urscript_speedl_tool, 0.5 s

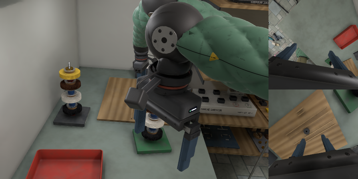R 79 596 1204, 9 100 -4, -38 0 -93, 54. L 67 301 350, 0 100 0, -61 0 79, 110. Base. Camera 777, 3 48 88, 100 -6 0

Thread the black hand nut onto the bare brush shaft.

speedl(in_tool([-0.004, -0.078, 0.149, 0.03, -0.16, -0.42]), a=5) # right
rq_move(129) # right
speedl(in_tool([-0.001, 0.001, 0.000, 0.00, 0.00, 0.00]), a=5) # left
rq_move(0) # left
set_base([0.000, 0.000, 0.000])
